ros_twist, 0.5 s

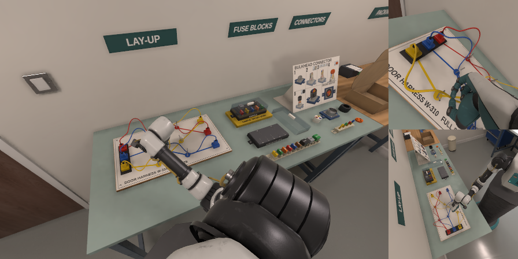R 425 -310 67, -24 9 -97, 91 -33 -26, 0, tips 19 37 107, 21 51 108, 7 45 63, -10 43 56, -22 42 51. Base. Head -52 45. Camera 42 -68 680, 43 -55 -72, -79 -62 0

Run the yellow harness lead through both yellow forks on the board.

twist: {linear: {x: 0.001, y: -0.002, z: -0.028}, angular: {x: 0.00, y: 0.00, z: 0.00}}
gripper: {position: 0.000}
thumb: {thumb_x: 0.000, thumb_y: 0.000, thumb_z: 0.000}
index: {index_x: 0.000, index_y: 0.000, index_z: 0.000}
middle: {middle_x: 0.000, middle_y: 0.000, middle_z: 0.000}
ring: {ring_x: 0.000, ring_y: 0.000, ring_z: 0.000}
little: {little_x: 0.000, little_y: 0.000, little_z: 0.000}
cmd_vel: {linear: {x: 0.000, y: 0.000}, angular: {z: 0.000}}
head: {pan: 0.00, tilt: 0.00}
